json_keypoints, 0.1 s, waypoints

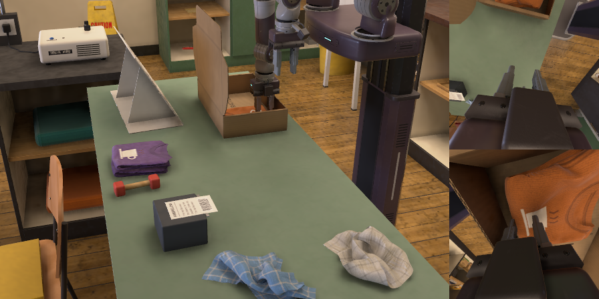R 338 -15 29, 0 0 -100, 100 0 0, 35. L 354 210 264, -1 0 -100, -100 0 1, 40. Base. Camera 947 1666 815, -23 -85 -47, -96 27 -1
{"right": {"points": [337.7, -14.1, 148.8, 310.5, -14.5, 28.7, 365.2, -14.7, 28.8]}, "left": {"points": [354.9, 209.7, 383.7, 324.2, 209.7, 263.8, 384.2, 209.9, 263.5]}, "base": [0.0, 0.0, 0.000]}

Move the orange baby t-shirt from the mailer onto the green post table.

{"right": {"points": [338.1, -13.8, 146.0, 310.9, -14.5, 25.9, 365.6, -14.6, 26.0]}, "left": {"points": [355.5, 210.6, 383.2, 324.9, 210.5, 263.4, 384.9, 210.7, 263.0]}, "base": [0.0, -0.8, 0.000]}
